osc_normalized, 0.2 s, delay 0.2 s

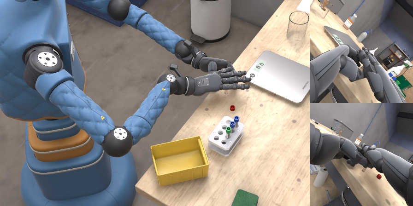R 644 -259 5, 55 7 -83, 83 -15 54, 30, tips 58 103 74, 34 145 94, 6 154 100, -22 144 97. L 652 -263 41, 3 -100 -10, -100 -3 0, 25, tips 16 -26 124, 25 -67 125, 6 -68 125, -13 -40 67. Camera 314 -1375 1409, 5 62 -78, 98 -17 -7

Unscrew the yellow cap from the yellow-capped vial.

[-0.001, 0.003, -0.018, 0.019, 0.005, 0.001, 0.42, 0.000, 0.000, 0.000, 0.000, 0.000, 0.000, 0.000, 0.001, -0.006, 0.000, 0.000, 0.000, 0.000, -0.004, 0.000, 0.000, 0.000, 0.000, 0.82, 0.000, -0.008, 0.000, -0.002, 0.024, 0.001, 0.000, 0.025, 0.000, 0.000, 0.000, 0.000]
